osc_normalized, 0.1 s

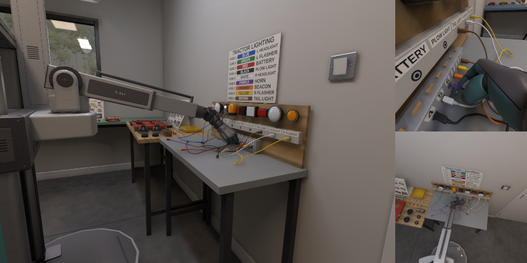R 845 -211 823, 64 0 -77, -16 -98 -13, 0, tips 17 38 122, 16 60 122, 7 32 70, -8 29 64, -17 31 56. Base. Camera 20 -1008 1074, 56 81 -17, 83 -56 2

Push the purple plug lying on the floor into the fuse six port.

[0.006, -0.001, 0.000, 0.000, 0.000, 0.000, 1.00, 0.000, 0.000, 0.000, 0.000, 0.000, 0.000, 0.000, 0.000, 0.000, 0.000, 0.000, 0.000, 0.000, 0.000, 0.000, 0.000, 0.000, 0.000]
